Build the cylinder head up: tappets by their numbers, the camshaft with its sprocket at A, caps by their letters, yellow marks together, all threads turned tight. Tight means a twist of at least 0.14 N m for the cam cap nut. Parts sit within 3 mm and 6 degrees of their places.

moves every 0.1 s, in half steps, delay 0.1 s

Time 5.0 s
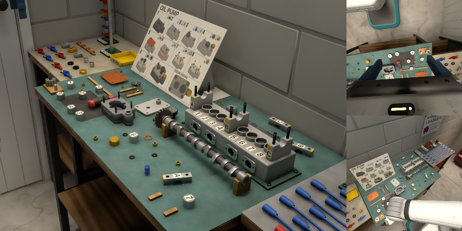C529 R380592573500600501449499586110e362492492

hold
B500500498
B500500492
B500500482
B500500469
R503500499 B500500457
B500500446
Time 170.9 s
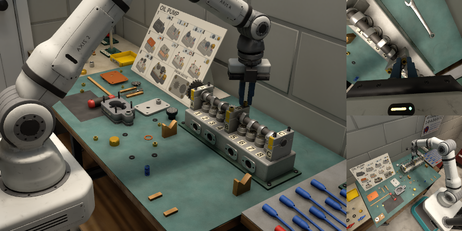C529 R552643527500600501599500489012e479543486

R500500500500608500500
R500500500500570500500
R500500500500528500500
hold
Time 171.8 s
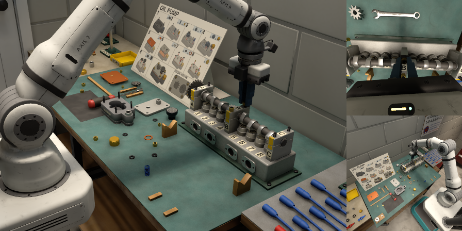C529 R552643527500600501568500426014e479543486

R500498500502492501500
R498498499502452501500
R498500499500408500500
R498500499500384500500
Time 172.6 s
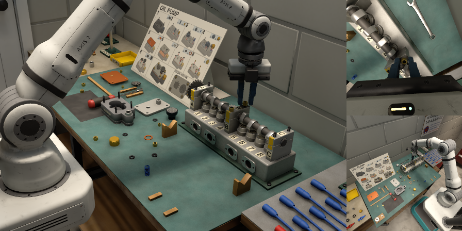C529 R552643527500600501599500515020e480543486

R500500500500378500500
R500498500500378500500
R500498500500378500500
R500500500499378502500
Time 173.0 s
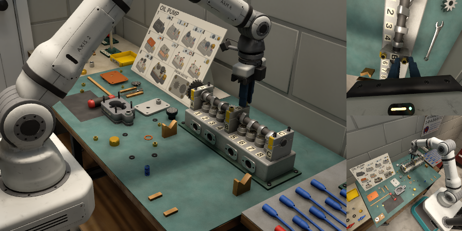C529 R552643527499600500552501585020e480543487

R501500498499378502500
R500500500502376501500
R500500500502376501500
R500498500500378500500
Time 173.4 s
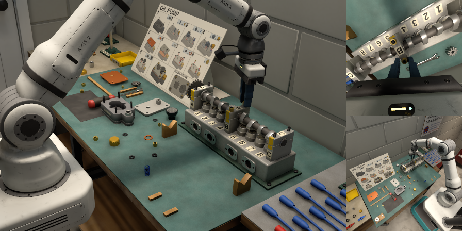C529 R552643527500600499468501595020e480543487

R500498500500378500500
R500500500500378500500
R499500497500378500500
R498500499500378500500
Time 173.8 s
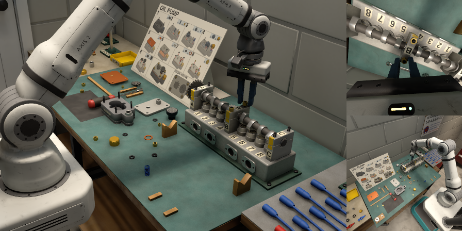C529 R553643527501600500407501536020e479543487

R500498500502378501500
R500500500502378501500
R500500500500378500500
R499500502500378500500
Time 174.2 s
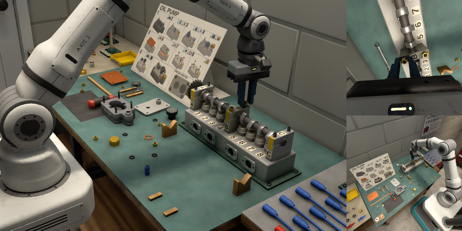C529 R553643527501600501412501452020e479543486

R499498502500386500486
R500500500500426500500
hold
hold
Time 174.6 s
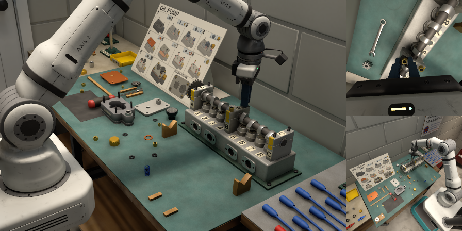C529 R552643527500600501468501405014e479543486

R500500500500508500500
R500500500500548500500
R500500500500592500500
R500500500500618500500
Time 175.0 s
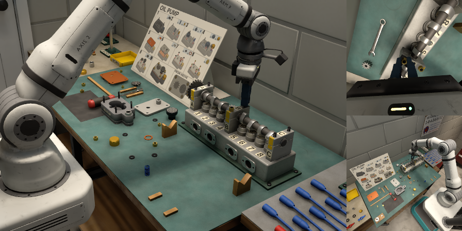C529 R552643527500600501458501409012e479543486

R500500500500622500500
R500500500500622500500
R500500500502622501500
R500500500502622501500
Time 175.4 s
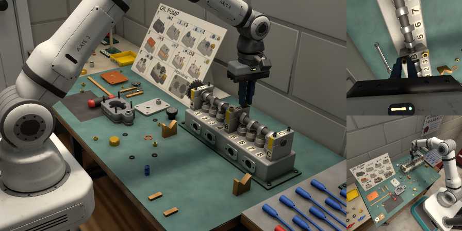C529 R552643527500600501404501472012e479543486

R500500500500622500500
R500500500499622502500
R500500500499622502500
R500500500500622500500
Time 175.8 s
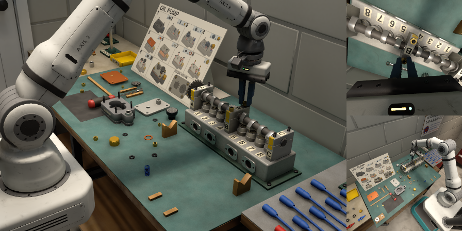C529 R552643527500600501417500555012e479543486

R500500500500622500500
R500500500500622500500
R500500500500622500500
R500500500500622500500
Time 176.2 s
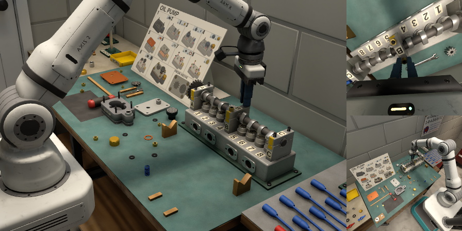C529 R552643527500600501489499599012e480543486

R500500500500622500500
R500500500500622500500
R500500500500622500500
R500500500500622500500
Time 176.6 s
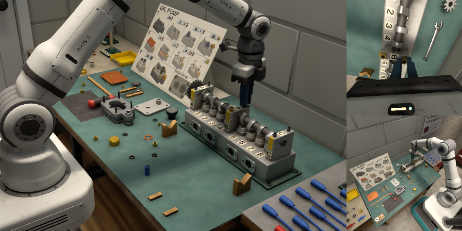C529 R552643527500600501569499573012e480543486

R500500500500622500500
R500500500500622500500
R500500500500622500500
R500500500500624500500
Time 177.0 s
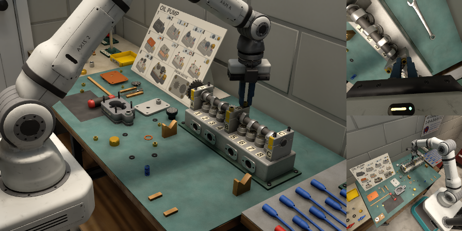C529 R552643527500600501600500505012e480543486

R500500500500616500500
R500500500500574500500
hold
R500500500500504500500
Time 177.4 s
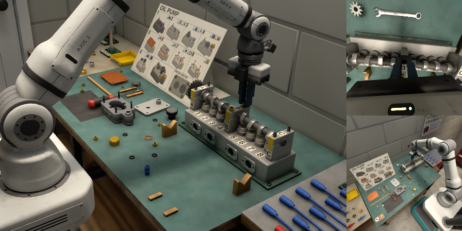C529 R552644527500600501569500428012e479543486

hold
R500500500500500500510
R500500500500500500508
hold
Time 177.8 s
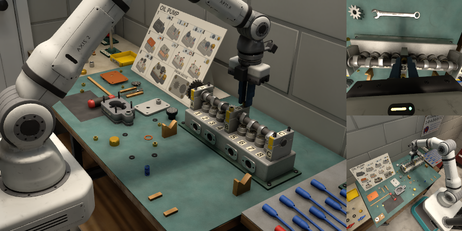C529 R552644527500600501568500426019e479543486

hold
R500498500500492500500
R500498500500452500500
R500500500500408500500
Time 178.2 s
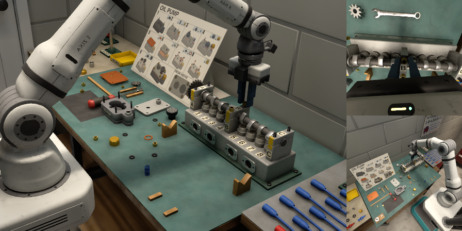C529 R553643527500600501571500430020e479543486

R498500499501384503500
R498500499501378503500
R500500500500378500500
R500500500500378500500
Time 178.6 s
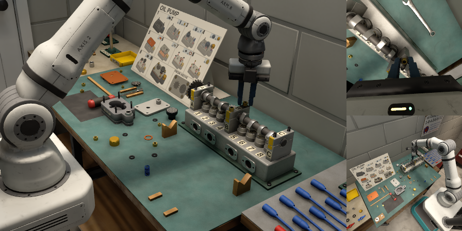C529 R552644527499600501600501504020e480543486

R500498500500378500500
R501500498499378502500
R500500500500378500500
R500500500500378500500
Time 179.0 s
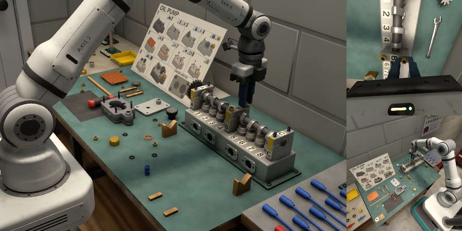C529 R552644527499600500561501579020e480543487

R500498500500378500500
R500498500499378502500
R500500500499378502500
R500500500500378500500
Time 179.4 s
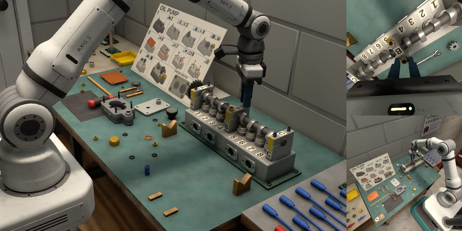C529 R553643527500600499479501598020e480543487

R500500500502376501500
R498498499500376500500
R501500498500378500500
R500500500500378500500
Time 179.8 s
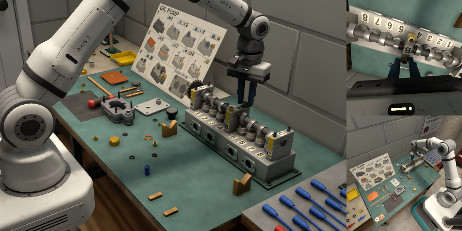C529 R553644527501600500411501546020e479543487

R500500500499378502500
R500500500500378500500
R500498500502378501500
R498498499502378501500
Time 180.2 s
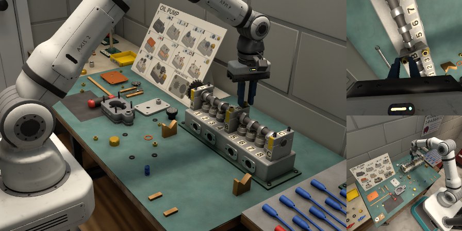C529 R553644527501600500408501462020e479543486

R500500500500378500500
R500500500500386500486
R500500500500426500500
hold
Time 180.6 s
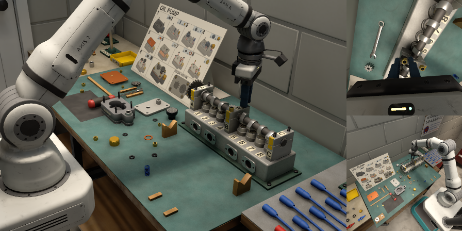C529 R553643527500600501465501406019e480543486

R498500499500496500500
hold
hold
R500500500500508500500
R500500500500548500500
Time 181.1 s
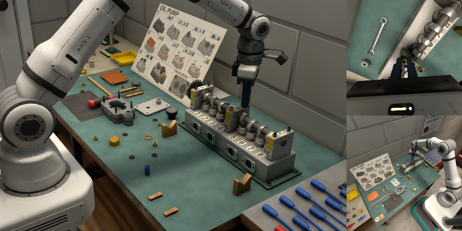C529 R553644527500600501470501405012e480543486

R499500502500592500500
R499500502500616500500
R499500502500622500500
R499500502500622500500
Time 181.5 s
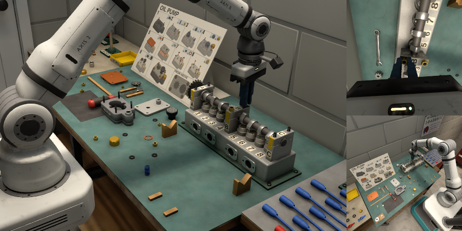C529 R553644527500600501425501434012e480543486

R499500502502622501500
R499500502502622501500
R499500502500622500500
R501500503500622500500
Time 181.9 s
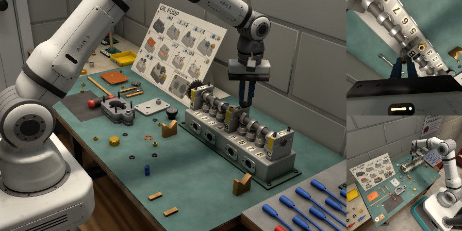C529 R552644527500600501401500515012e479543486

R502500501502622501500
R502500501502622501500
R502500501500622500500
R502500501500622500500
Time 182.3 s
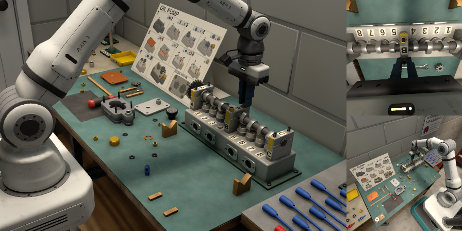C529 R552644527500600501448499585012e480543486

R502500501500624500500
R502500501500624500500
R502500501500622500500
R502500501500622500500
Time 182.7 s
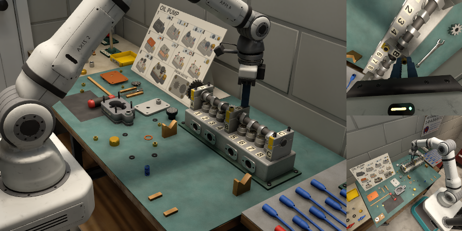C529 R552644527500600501532499595012e480543486

R503500499500622500500
R501500498500622500500
R501500498500622500500
R501500498500622500500
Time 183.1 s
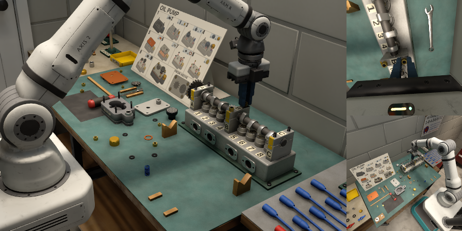C529 R552644527500600501593500537012e480543486

R501500498500622500500
R501500498500622500500
R500500500500614500500
R500500500500574500500
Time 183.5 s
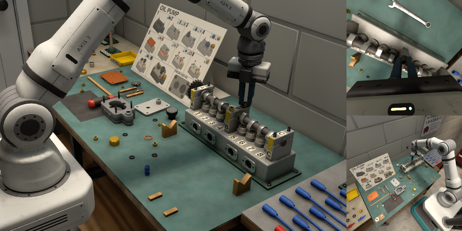C529 R553644527500600501588501452012e480543486

R500500500500530500500
hold
hold
R500500500500500500510
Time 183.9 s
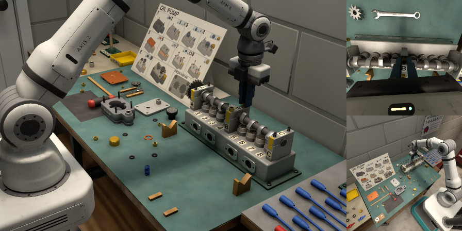C529 R553644527500600501568501426012e480543486

R500500500500500500508
hold
hold
R498498499500492500500
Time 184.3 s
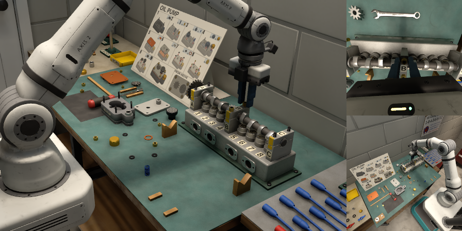C529 R553644527500600501567501426020e480543486

R498498499500452500500
R500498500500406500500
R500500500500382500500
R500500500499378502500
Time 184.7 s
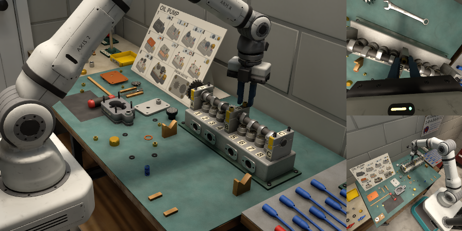C529 R553644527500600501592500462020e480543486

R498500499499378502500
R500500500500378500500
R500500500502378501500
R500498500500378500500
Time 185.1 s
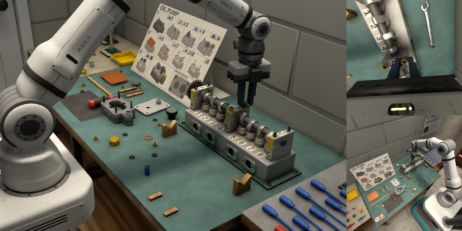C529 R552644527500600500589500546020e480543487

R501500498499378502500
R498500499499378502500
R500500500500378500500
R500498500502378501500
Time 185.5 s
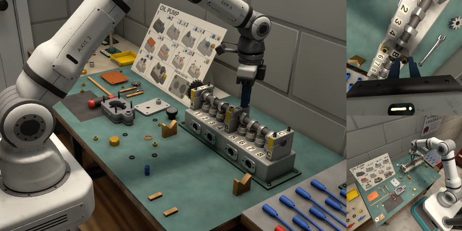C529 R552644527499600499522501598020e480543487

R500498500500378500500
R501500498500378500500
R500500500500378500500
R498500499499378502500
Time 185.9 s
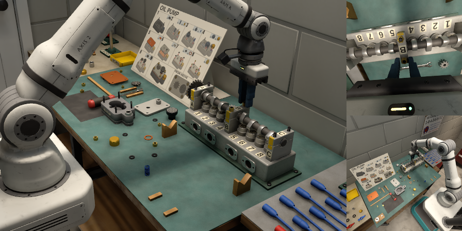C529 R553644527500600500439501579020e480543487

R500500500500378500500
R500500500500378500500
R500498500500378500500
R500498500500378500500
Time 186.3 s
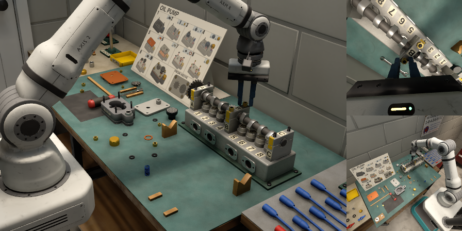C529 R553644527501600500400501505020e479543487

R500500500502378501500
R500500500501378503500
R500500500500378500500
R500500500500386500486
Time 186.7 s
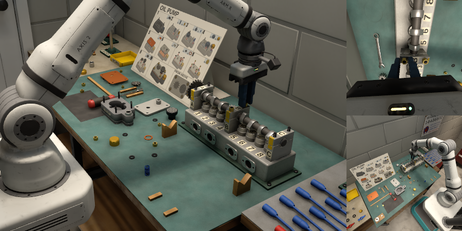C529 R553644527500600501432501426020e480543486

R498498499500426500500
R500498500500470500500
hold
R500500500500508500500
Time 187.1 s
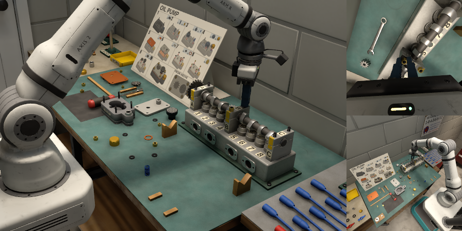C529 R553644527500600501470501404012e480543486

R500500500500550500500
R500500500500594500500
R500500500500616500500
R500500500500620500500
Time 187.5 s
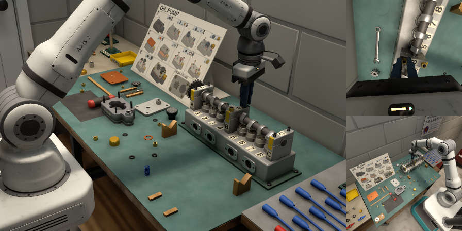C529 R553644527500600501433501426012e480543486

R500500500500622500500
R500500500500622500500
R500500500500622500500
R500500500500622500500
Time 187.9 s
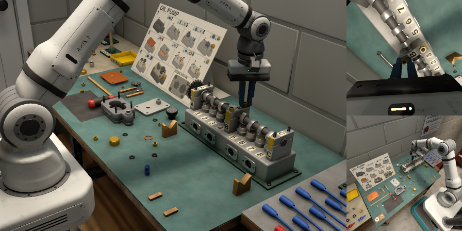C529 R552644527500600501400500493012e480543486

R500500500500622500500
R500500500500622500500
R502500501500624500500
R502500501500624500500
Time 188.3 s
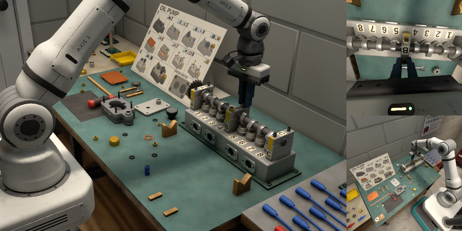C529 R552644527500600501439500579012e480543486

R502500501500622500500
R502500501500622500500
R502500501500622500500
R502500501500622500500
